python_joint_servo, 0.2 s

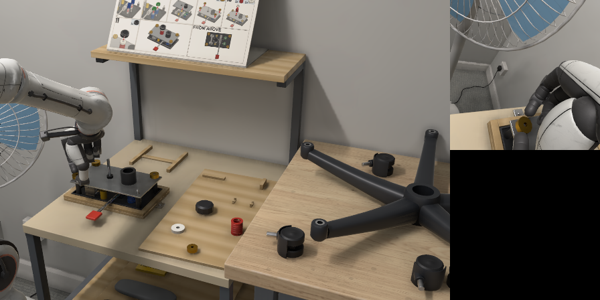R joints -2 -4 125 33 51 -96, 515 140 58, 2 3 -100, 59 81 4, 16, tips 25 40 155, 24 93 157, 9 62 105, -14 59 92, -30 55 84. Torso joints 342. Base. Camera -494 -786 785, 81 39 -44, 43 -90 1
arm.servo_j([-0.030, -0.073, 2.174, 0.582, 0.882, -1.673])
arm.gripper.move(0.016)
arm.move_thumb(0.025, 0.040, 0.155)
arm.move_index(0.024, 0.093, 0.157)
arm.move_middle(0.009, 0.062, 0.105)
arm.move_ring(-0.014, 0.059, 0.092)
arm.move_little(-0.030, 0.055, 0.084)
torso.move(0.342)
base.move(0.000, 0.000, 0.000)

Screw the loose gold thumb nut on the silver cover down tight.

arm.servo_j([-0.031, -0.069, 2.174, 0.586, 0.878, -1.675])
arm.move_ring(-0.014, 0.058, 0.093)
arm.move_little(-0.030, 0.056, 0.084)
